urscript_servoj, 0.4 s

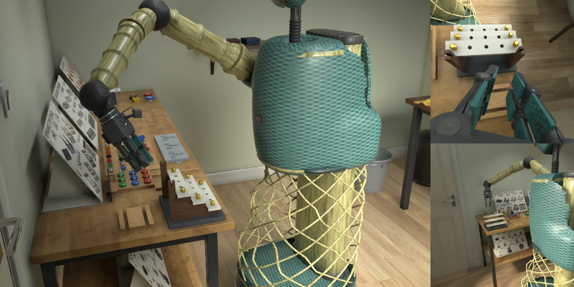R joints 124 2 46 78 -10 -72 71, 715 179 197, -43 27 -86, 53 85 0, 25. Torso joints 541. Base. Camera 1031 1365 711, -40 -84 -36, -90 44 -3
servoj([2.1669, 0.0309, 0.8054, 1.3638, -0.1825, -1.2520, 1.2327])
rq_move(198)
set_torso([0.541])
set_base([0.000, 0.000, 0.0000])

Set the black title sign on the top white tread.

servoj([2.2537, 0.0728, 0.6897, 1.5155, -0.2022, -1.0175, 1.4183])
set_base([0.000, 0.000, -0.0004])
